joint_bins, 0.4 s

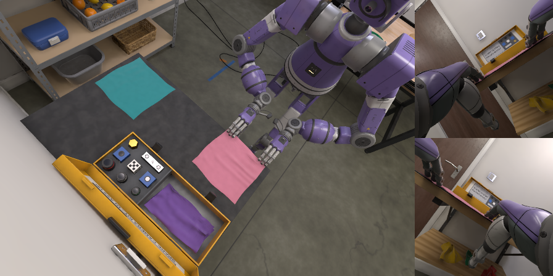R joints 25 32 -69 104 -76 -68 103, 391 -71 768, 71 -1 -70, 70 -1 71, 96, tips 15 -12 123, 21 107 124, 4 109 125, -13 107 122. L joints 24 37 -67 106 -76 -65 107, 393 99 768, 71 -1 -70, -70 0 -71, 96, tips 15 12 123, 22 -105 124, 4 -109 125, -13 -107 122. Torso joints 449. Base. Camera 952 -24 1663, -44 -13 -89, -64 74 21

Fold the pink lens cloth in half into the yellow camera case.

128 128 128 128 128 128 128 238 128 128 128 128 127 128 128 126 128 128 128 128 127 128 128 129 128 128 128 233 128 128 128 127 133 129 129 130 128 128 128 128 128 128 128 128
